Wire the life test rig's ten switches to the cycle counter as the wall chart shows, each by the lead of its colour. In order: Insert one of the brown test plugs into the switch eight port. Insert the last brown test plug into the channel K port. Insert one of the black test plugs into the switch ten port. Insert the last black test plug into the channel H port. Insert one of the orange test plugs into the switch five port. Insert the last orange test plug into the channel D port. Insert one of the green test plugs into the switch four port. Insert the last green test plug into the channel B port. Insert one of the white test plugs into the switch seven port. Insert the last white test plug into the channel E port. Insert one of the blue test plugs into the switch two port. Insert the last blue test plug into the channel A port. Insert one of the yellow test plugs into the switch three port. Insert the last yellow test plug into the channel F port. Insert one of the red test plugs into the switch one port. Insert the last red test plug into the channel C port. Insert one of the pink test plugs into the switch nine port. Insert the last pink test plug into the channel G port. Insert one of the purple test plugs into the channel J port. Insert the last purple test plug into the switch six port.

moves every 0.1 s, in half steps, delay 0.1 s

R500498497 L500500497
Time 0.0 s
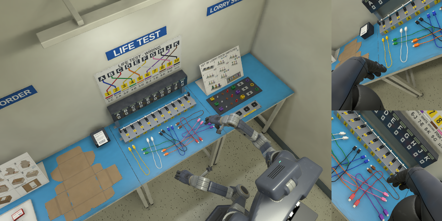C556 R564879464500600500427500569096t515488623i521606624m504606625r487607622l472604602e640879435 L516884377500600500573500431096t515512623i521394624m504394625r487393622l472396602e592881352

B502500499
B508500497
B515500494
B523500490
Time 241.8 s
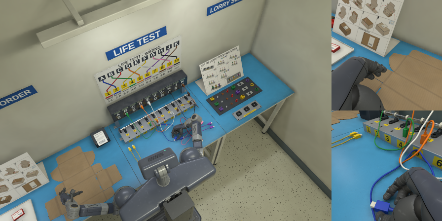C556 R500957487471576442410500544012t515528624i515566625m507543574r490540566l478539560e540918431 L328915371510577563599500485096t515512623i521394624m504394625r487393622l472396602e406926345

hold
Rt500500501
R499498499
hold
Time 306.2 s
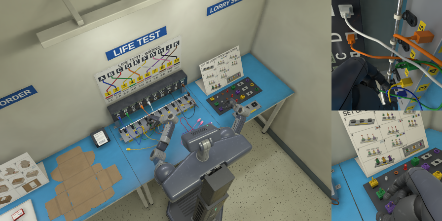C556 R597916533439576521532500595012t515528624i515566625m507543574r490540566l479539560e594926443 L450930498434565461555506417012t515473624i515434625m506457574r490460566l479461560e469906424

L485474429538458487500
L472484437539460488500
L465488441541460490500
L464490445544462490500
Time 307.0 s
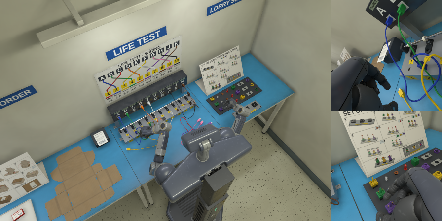C556 R597916533439576521532500595012t515528624i515566625m507543574r490540566l479539560e594926443 L439924474465593486591531474012t515473624i515434625m506457574r490460566l479461560e466919406

L467496454544464504500
L468496455543464508500
L468498455540462511500
L468500455540460511500
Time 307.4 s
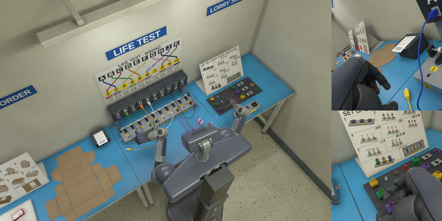C556 R597916533439576521532500595012t515528624i515566625m507543574r490540566l479539560e594926443 L432924465462592508592537512012t515473624i515434625m506457574r490460566l479461560e469924397

L470500456538458512500
L468498458535456512500
L467498459531454511500
L467500459530452510500
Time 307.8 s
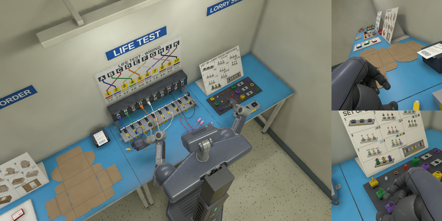C556 R597916533439576521532500595012t515528624i515566625m507543574r490540566l479539560e594926443 L424923456450584519578535551012t515473624i515434625m506457574r490460566l479461560e471927391

L467500459528450508500e511498514
L466498458527450507500e521496521
L464498457527450504500e527494529
L461498454527448501500e529492536
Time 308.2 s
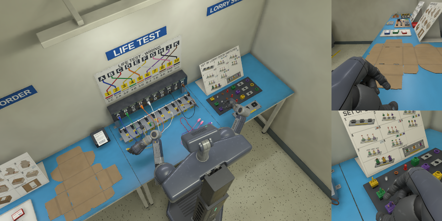C556 R597916533439576521532500595012t515528624i515566625m507543574r490540566l479539560e594926443 L416923447438577515550524583012t515473624i515434625m506457574r490460566l479461560e474926393

L458498451525448500500e524488541
L456496448524452498500e513484541
L458496451521460496500e499486533
L466498458516470496500e492488523
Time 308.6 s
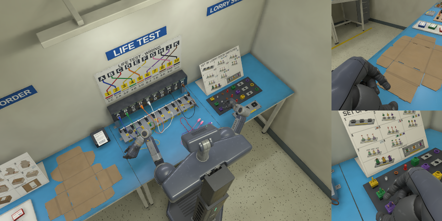C556 R597916533439576521532500595012t515528624i515566625m507543574r490540566l479539560e594926443 L407922436435576506515506599012t515473624i515434625m506457574r490460566l479461560e479924402

L480500475508484497500
hold
L499498496
L500498497
B500499500
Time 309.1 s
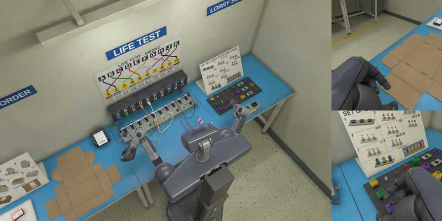C556 R597916533439576521532500595012t515528624i515566625m507543574r490540566l479539560e594926443 L403922432436577503505500600012t515473624i515434625m506457574r490460566l479461560e478922405

B500491500
B500477500
B500464500
B500456500
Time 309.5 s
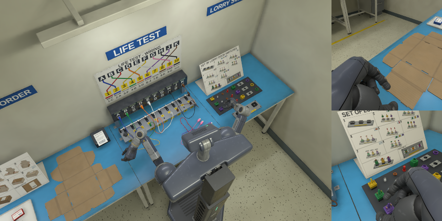C556 R600915535439577521532500595012t515528624i515566625m507543574r490540566l479539560e598926445 L406923434437577503505500600012t515473624i515434625m506457574r490460566l479461560e482922407

B500455500
B500461500
B500474500
B500490500
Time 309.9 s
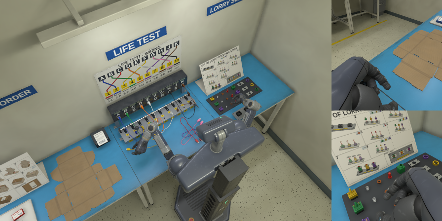C556 R619917546439576521532501595012t515528624i515566625m507543574r490540566l479539560e614926455 L425922445436576503505500600012t515473624i515434625m506457574r490460566l479461560e498922417

hold
hold
hold
hold
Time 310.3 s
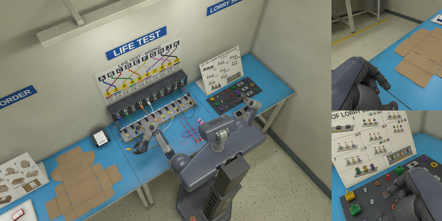C556 R618916546439577521532500595012t515528624i515566625m507543574r490540566l479539560e616926456 L424923445436577503505500600012t515473624i515434625m506457574r490460566l479461560e500922418

hold
hold
hold
hold
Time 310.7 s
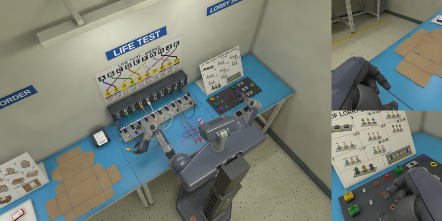C556 R620917547439576521532500595012t515528624i515566625m507543574r490540566l479539560e616926456 L426922446436577503505500600012t515473624i515434625m506457574r490460566l479461560e500922418

L490512510e504494513
L482526527e509488525
L474540544e510480538
L465550556e499474544
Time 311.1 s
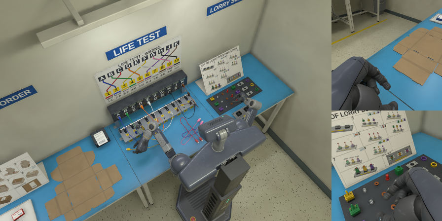C556 R619916547439576521532500595012t515528624i515566625m507543574r490540566l479539560e616926456 L423926450436577503505500600012t515473624i515434625m506457574r490460566l479461560e501920423

L462558561
L462564556
L474562538
L486554520
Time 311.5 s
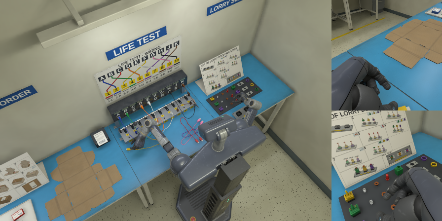C556 R619916547439576521532500595012t515528624i515566625m507543574r490540566l479539560e616926457 L415938462436577502505501600012t515473624i515434625m506457574r490460566l479461560e498915430

L494542506
L499530501
L500516497
hold
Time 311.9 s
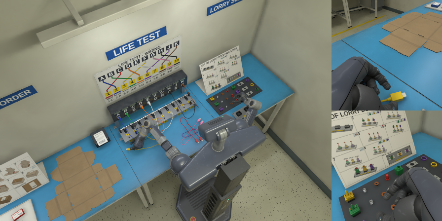C556 R619916547439576521532500595012t515528624i515566625m507543574r490540566l479539560e616926456 L414948465436577503505500600012t515473624i515434625m506457574r490460566l479461560e496913431

L500500497
hold
L497500497
L486504492
L474510489
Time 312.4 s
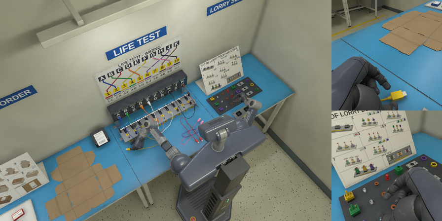C556 R619916547439576521532500595012t515528624i515566625m507543574r490540566l479539560e616926456 L413949465436577503505500600012t515473624i515434625m506457574r490460566l479461560e496914431

L474518489
L482522490500502500500
L490524493
L499520496
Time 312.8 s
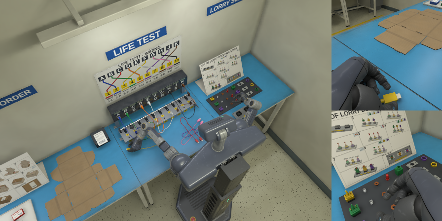C556 R619916547439576521532500595012t515528624i515566625m507543574r490540566l479539560e616926456 L408953463436577503506500600012t515473624i515434625m506457574r490460566l479461560e493913431

L500514497
L500512497
hold
hold
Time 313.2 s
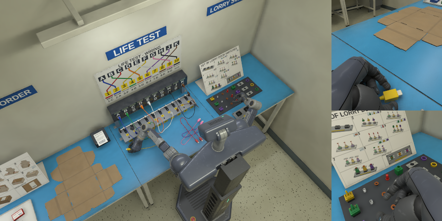C556 R619916547439576521532500595012t515528624i515566625m507543574r490540566l479539560e616926456 L408957463436577503506500600012t515473624i515434625m506457574r490460566l479461560e493913431

hold
Lt500497500i500504500
Lt500496500
Li500505500
Lt500496500i500505500
Lt500497500i501505500
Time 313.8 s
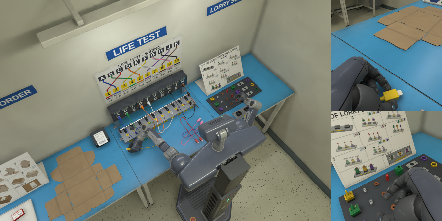C556 R619916547439576521532500595012t515528624i515566625m507543574r490540566l479539560e616926456 L408957463436577504506500600007t515469624i515438626m506456574r490460566l479461560e493913431

Lt500501500i500501500
Lt500495499i501507498m500500499r500500499l500500499
L500500497t501488496i502512495m500500497r500500497l500500497
Lt502482494i503516493l501500497
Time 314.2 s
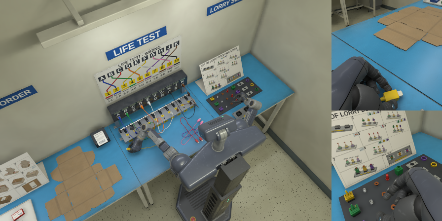C556 R619916547439576521532500595012t515528624i515566625m507543574r490540566l479539560e616926456 L408957463436577504506500600006t515469624i516441626m506456574r490460566l479461559e493913431

Li503515494m500500497r500500497
Li502516495m500500497r500500497l501499498
Lm500500497l500500498
Li502516494m500500497r500500497l500500498
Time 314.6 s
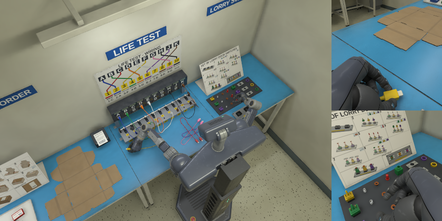C556 R619916547439576521532500595012t515528624i515566625m507543574r490540566l479539560e616926456 L408957463436577504506500600004t515467624i516441625m506456570r490460562l479460556e493913431

L500496497m500500497r500500497l500500498
L500484497
L501470499m500500497r500499497l500499498
L504450501
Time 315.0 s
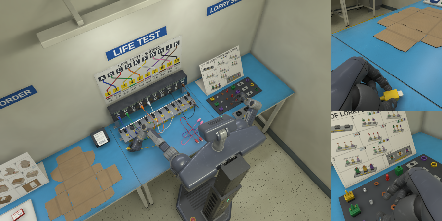C556 R619916547439576521532500595012t515528624i515566625m507543574r490540566l479539560e616926456 L408954463436577504506500600004t515467624i517441625m506456567r490460559l479460554e493913430

L509428503503500500500m500500497l500499498
L517408505511508500500
L527396510521516501500m500499498r499499499
L536394515531524503500
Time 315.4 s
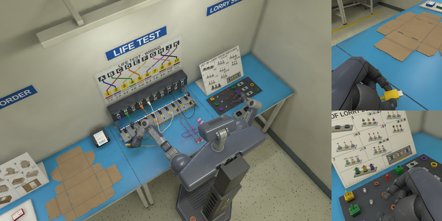C556 R619916547439576521532500595012t515528624i515566625m507543574r490540566l479539560e616926456 L411937465436576511510494599004t515467624i517441625m506456564r490459557l478459552e496914430

L543400519538528504500
L553416529545528502500
L563434542551528499500e538508490
L570454552552526495500
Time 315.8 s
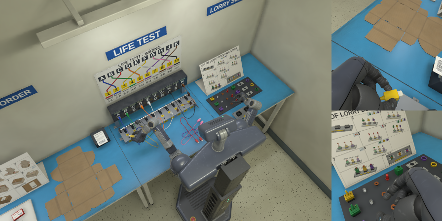C556 R619916547439576521532500595012t515528624i515566625m507543574r490540566l479539560e616926456 L424914474443564552533459585004t515467624i517441625m506455563r490458556l478459551e505918426

L574472556551524491500
L574484559551524485500
L576490560549524478500
L576498563545524471500
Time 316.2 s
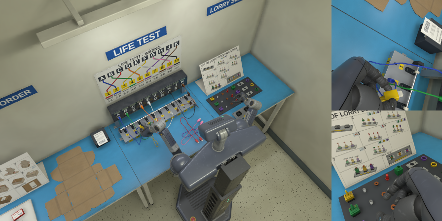C556 R619916547439576521532500595012t515528624i515566625m507543574r490540566l479539560e616926456 L440909487459545579540431560004t515467624i517441625m506455563r490458556l478459551e510920423

L574502564541526467500
L573504569538530464500
L570508571532534461500
L566512579526538462500
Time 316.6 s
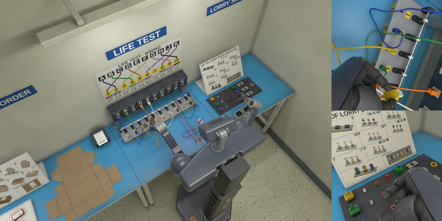C556 R619916547439576521532500595012t515528624i515566625m507543574r490540566l479539560e616926456 L458909503487525596528408528004t515467624i517441625m506455563r490458556l478459551e514921420

L559514586524540464500t503484495r500499499l500499499
L541522593522538469500
L521530599518536473500
L495532596513528481500
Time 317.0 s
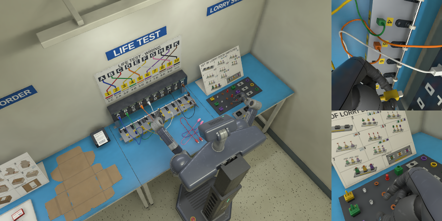C556 R619916547439576521532500595012t515528624i515566625m507543574r490540566l479539560e616926456 L471913524520507598508400506004t516467624i517441625m506455563r490457556l478458551e514918426

L475528588508518489500
L470516565504510493500t501484495i502517494
L474506544
L479502527
